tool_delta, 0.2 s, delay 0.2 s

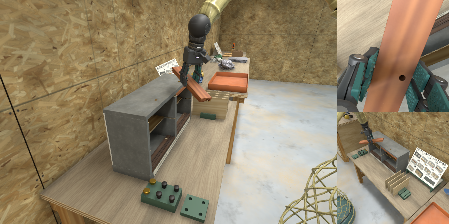R 95 232 850, -11 97 19, -93 -3 -37, 50. Base. Camera 632, -1 42 91, 100 1 0

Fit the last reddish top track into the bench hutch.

R510555508505509533490 B500500500
